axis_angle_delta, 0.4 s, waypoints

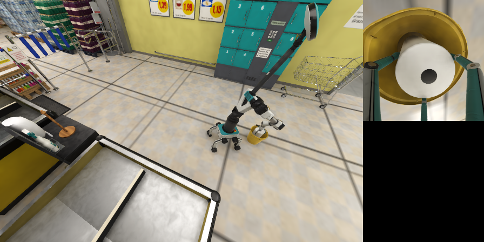R 579 -26 261, 24 11 -96, 91 33 27, 137, tips 0 -76 201, 63 39 201, -63 39 201. Base. Camera -862 -1077 1980, 6 64 -77, 100 -10 0

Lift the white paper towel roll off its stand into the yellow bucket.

position: 0.0 0.0 -5.5; rotation: -0.69 -0.62 -0.38 0.6; gripper: 12.3; thumb: -0.2 2.9 0.2; index: -5.4 -2.3 -0.4; middle: 5.8 -2.8 -0.5
base: 0.0 0.0 0.0
